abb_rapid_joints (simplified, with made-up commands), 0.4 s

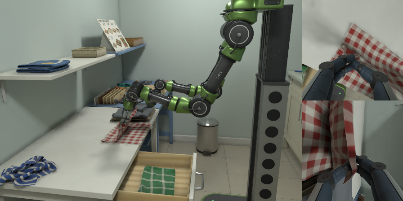R joints -7 9 95 5 -78 -12, 680 -108 920, 86 31 -41, 38 14 91, 0, tips 0 -2 145, 12 4 147, -12 4 147. L joints -4 19 88 35 -69 114, 683 121 920, 32 0 -95, 44 -89 15, 0, tips 0 3 145, 12 -3 147, -12 -4 147. Torso joints 658. Base. Camera 210 1484 1451, 21 -94 -28, -98 -21 -3
T_ROB_R: MoveAbsJ [-7.2,8.7,94.7,5.3,-77.9,-12.5], v10, fine, tool0;
T_ROB_R: g_MoveTo 0.0;
T_ROB_R: Set_thumb [0.0,-2.2,144.8];
T_ROB_R: Set_index [11.5,3.5,146.9];
T_ROB_R: Set_middle [-11.5,3.8,147.1];
T_ROB_L: MoveAbsJ [-4.2,19.4,87.6,34.9,-68.9,114.0], v10, fine, tool0;
T_ROB_L: g_MoveTo 0.0;
T_ROB_L: Set_thumb [0.0,3.2,144.9];
T_ROB_L: Set_index [11.5,-3.4,146.8];
T_ROB_L: Set_middle [-11.5,-4.3,146.9];
Set_torso [657.7];
Set_base [0.0,0.0,0.0];

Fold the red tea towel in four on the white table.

T_ROB_R: MoveAbsJ [-7.6,4.2,95.7,5.2,-74.4,-12.3], v100, fine, tool0;
T_ROB_R: Set_thumb [0.0,22.7,128.7];
T_ROB_R: Set_index [11.5,-15.9,135.8];
T_ROB_R: Set_middle [-11.5,-17.8,135.4];
T_ROB_L: MoveAbsJ [-4.3,17.3,87.5,34.6,-70.6,115.5], v100, fine, tool0;
T_ROB_L: Set_thumb [0.0,-22.0,128.5];
T_ROB_L: Set_index [11.5,16.9,135.2];
T_ROB_L: Set_middle [-11.5,16.2,135.5];
